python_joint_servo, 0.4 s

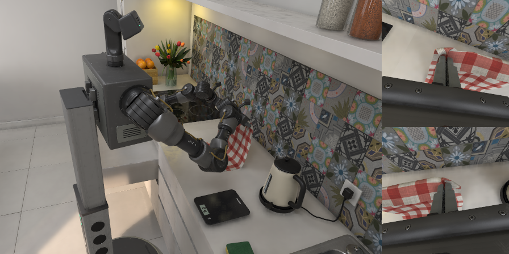R joints 42 9 -32 96 -38 -84 70, 689 -113 615, 76 -1 -65, -1 -100 1, 2. L joints 40 8 -35 97 -14 -84 50, 689 102 615, 76 0 -65, 0 -100 0, 2. Torso joints 942. Base. Camera -237 -1069 1323, 45 74 -50, 87 -49 6
right.servo_j([0.739, 0.159, -0.555, 1.673, -0.660, -1.469, 1.229])
right.gripper.move(0.002)
left.servo_j([0.702, 0.139, -0.616, 1.687, -0.238, -1.475, 0.867])
left.gripper.move(0.002)
torso.move(0.942)
base.move(0.000, 0.000, 0.000)

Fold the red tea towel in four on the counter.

right.servo_j([0.852, 0.165, -0.655, 1.382, -0.606, -1.283, 1.245])
right.gripper.move(0.000)
left.servo_j([0.768, 0.082, -0.573, 1.401, -0.252, -1.330, 0.821])
left.gripper.move(0.000)
base.move(0.000, 0.000, 0.001)
